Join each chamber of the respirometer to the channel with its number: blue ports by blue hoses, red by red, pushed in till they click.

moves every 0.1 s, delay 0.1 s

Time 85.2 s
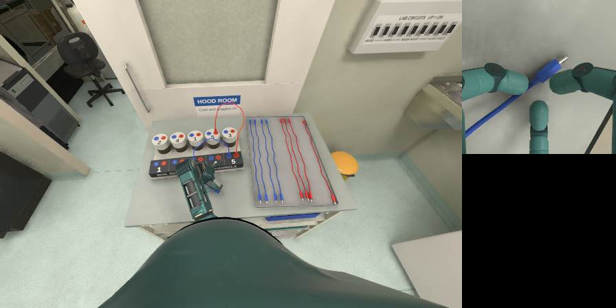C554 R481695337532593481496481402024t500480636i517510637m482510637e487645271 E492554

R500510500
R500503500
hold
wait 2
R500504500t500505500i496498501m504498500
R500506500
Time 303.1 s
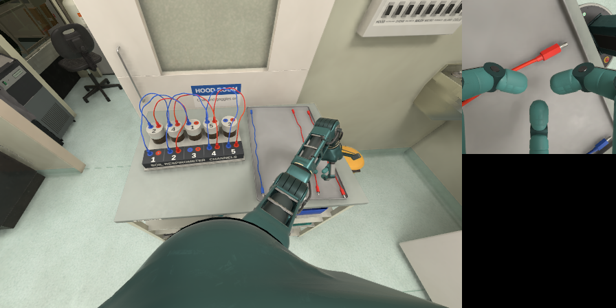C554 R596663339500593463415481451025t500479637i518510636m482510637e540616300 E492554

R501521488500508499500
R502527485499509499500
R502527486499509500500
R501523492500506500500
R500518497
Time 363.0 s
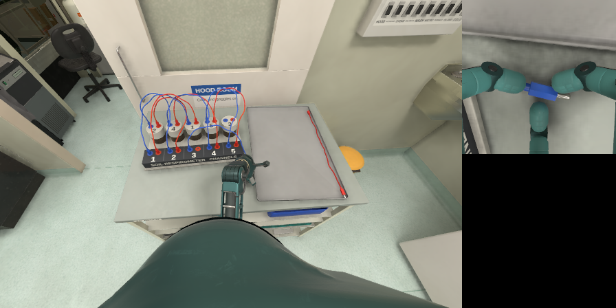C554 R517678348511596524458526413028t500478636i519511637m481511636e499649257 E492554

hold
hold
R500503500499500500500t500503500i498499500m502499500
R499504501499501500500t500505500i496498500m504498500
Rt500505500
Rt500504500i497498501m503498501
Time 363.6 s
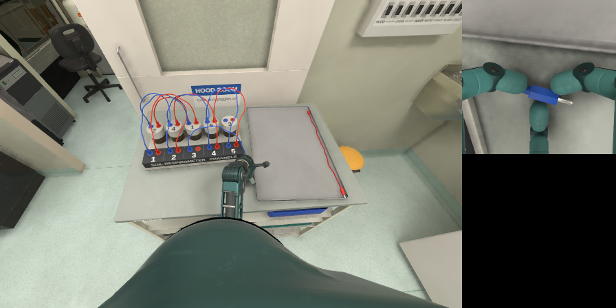C554 R517679348512597523457526414023t500480636i517510635m483510635e499649257 E492554

R500503500t500501500i497498501m503498501
Rt500499500i501501501m499501501
Rt500502498i498499498m502499498
Rt500505497i494497496m506496496
Rt500507496i492495495m509495495
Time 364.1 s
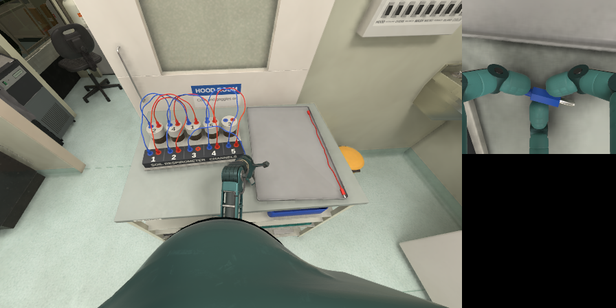C554 R517680348512597523457526414018t500482636i514508635m485509635e499649257 E492554

hold
R500501500t500504497
R500500500t500501499i497498499m505497498
Ri497498498m506496497
Rt500501498
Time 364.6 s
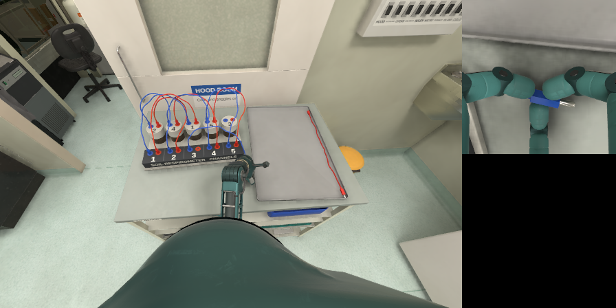C554 R517680348512597523457526414013t500486634i511507633m485509634e499649257 E492554

Rt500500499i499499499m504497498
hold
hold
R497501496500497500500t500499500i500500501m503498499
R493500491500494500500
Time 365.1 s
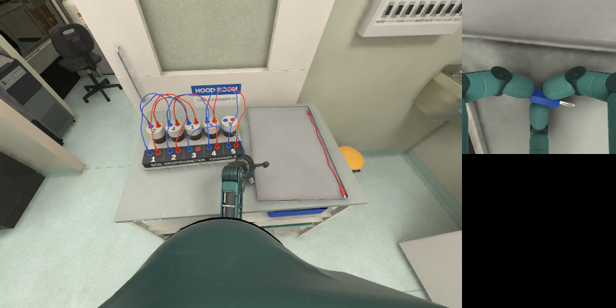C554 R517680348512597523457526413014t500485634i512507633m485509635e499649257 E492554

R491500488500493500500
R490500488500493500500
R490500488500492500500
R491500489500492500500
R491500488500493500500
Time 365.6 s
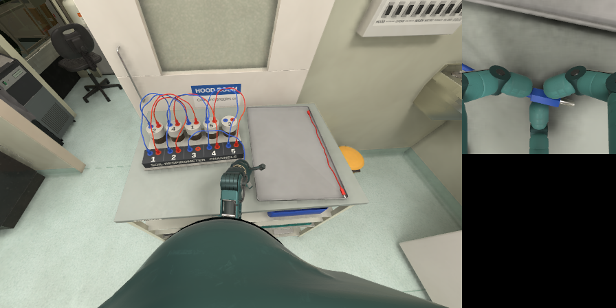C554 R511679341508597525471526408015t500484635i512507634m485509635e499650249 E492554

R491500488500493500500
R491500489500493500500
R492499491500494500500
R496499495500496500500
R499500499i499500499
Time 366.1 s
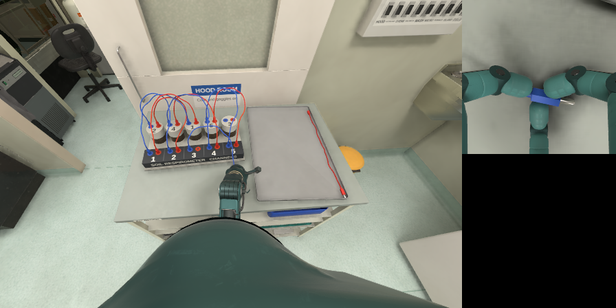C554 R507679336506597525481526405015t500484635i512507635m485509635e499650244 E492554

hold
hold
R500500500
hold
R500500500500500501500t500499500i501501500m501499499
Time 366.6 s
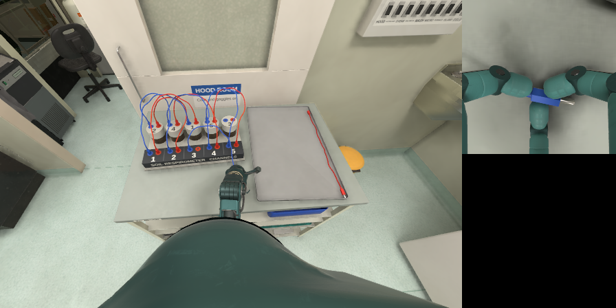C554 R507679336506597525481526405015t500484635i512507634m485509635e499650243 E492554

Rt500496501i505503501m498501500
Rt500494501i507504502m496502501
Rt500495501
Rt500497501m497502501
hold
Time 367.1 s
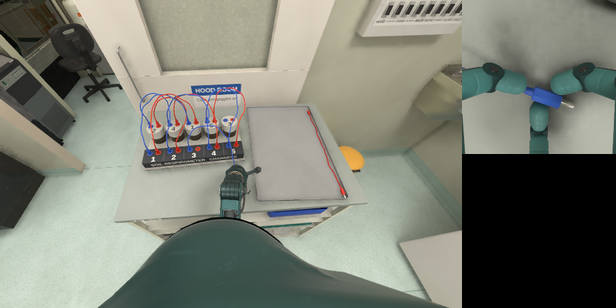C554 R507679336505597525481526405026t500478636i518511636m482510636e499650243 E492554

hold
R500498500
R500487500501502500500
R500476500501503500500
R500472500501503500500
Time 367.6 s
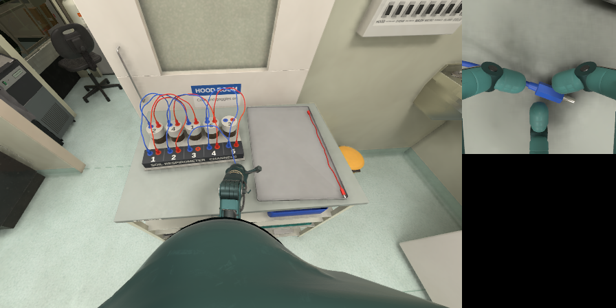C554 R507674336505596526479527406028t500478637i519511636m481511636e499650245 E492554

R500474500501503500500
R500484500
hold
hold
hold
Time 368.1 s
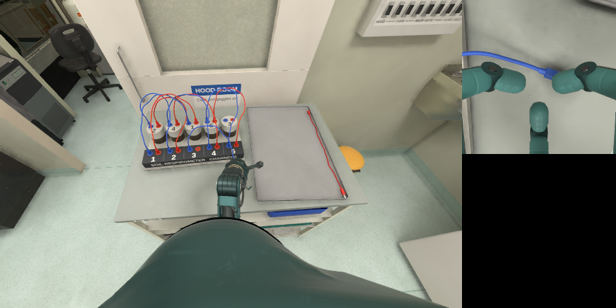C554 R507667336506596527476528407028t500478637i519511636m481511636e499650248 E492554

R500499502497504500500t500502500i499500500m501500500
R499498504494508500500t500505498i496498498m504498498
R499498507491511500500t500502500i499500500m501500500
R499498508490514500500t500504498i496498498m504498498
R499497509489516499500t500499501i500500501m500500501
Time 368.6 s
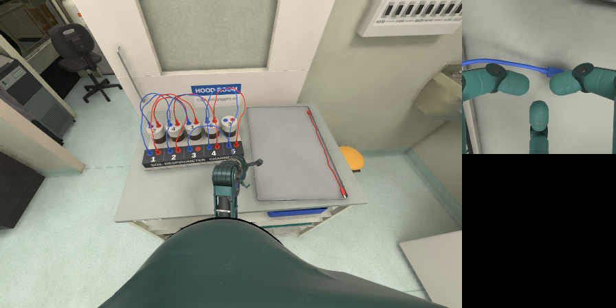C554 R507666338509598516464518408023t500481636i517510635m483510635e498650256 E492554

R499497508489516499500
R499497508489516499500
R500497508489516499500
R500497509489516499500
R500497509489516499500
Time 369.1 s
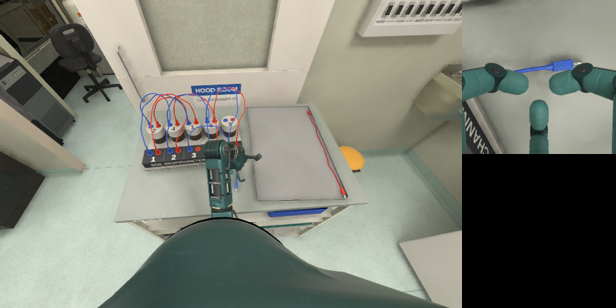C554 R507664342511599490436500423023t500480636i517510636m483510636e495643279 E492554

R499497508489515498500
R499498507490515498500
R500498506492513499500
R501498505494509499500
R500499502497505499500
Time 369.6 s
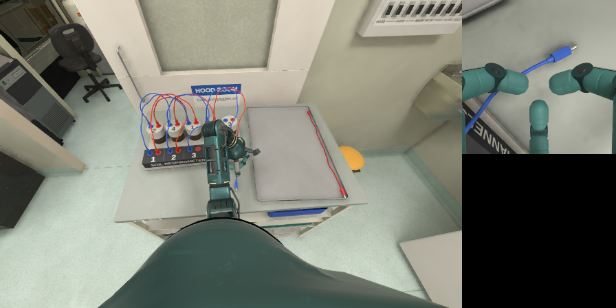C554 R507663345509596472420490441023t500480636i517510636m483510636e494637291 E492554

hold
R500500500
R500500500
R500502499
R501511493498503502500
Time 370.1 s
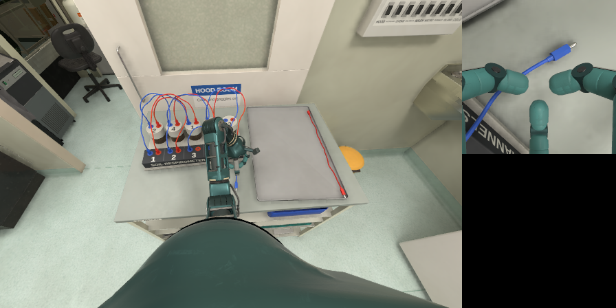C554 R507663345509595470418490444023t500480636i517510636m483510636e493635293 E492554

R501521487496506503500
R501527483495508504500
R501529484495508504500
R501526489497505502500
R500519496499502501500
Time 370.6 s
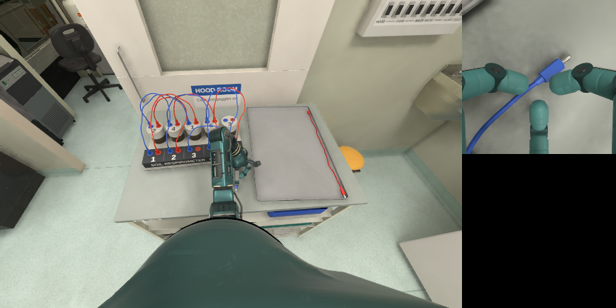C554 R507675338500593463413481455023t500480636i517510636m483510636e496638289 E492554

R500510499
hold
R500502500i501500501
Rt500499500i501501502
Rt500502501i499499502m502499501
R500504500t500504500i497498501m504498500
R500505500
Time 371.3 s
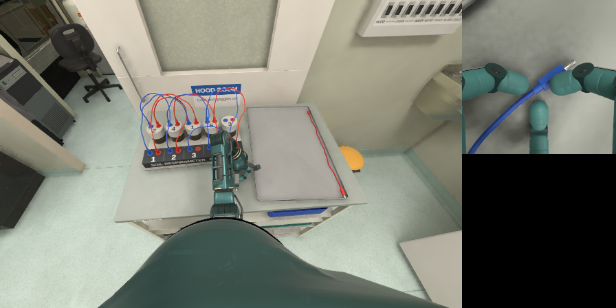C554 R507679338499593463413481455022t500481636i517510635m484509636e496639288 E492554

R500507500t500504500m504498500
R500508501t500504500m504498500
R500509501m504498500
Rt500503501m504498501
R500509501t500498501i498499503m504498501
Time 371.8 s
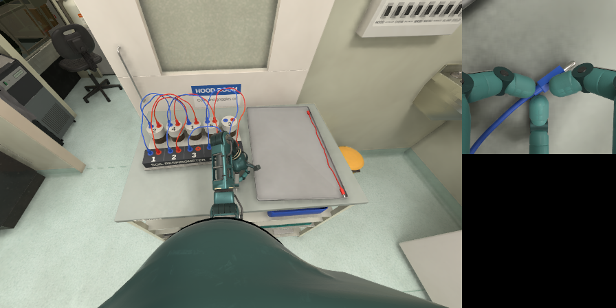C554 R507679338499593463412481455013t500487636i517510633m490506636e496639289 E492554

Ri502501503m504498501
Rt500501499i499500501m502499498
Rt500503499i497498501m503498497
Ri497498501
hold
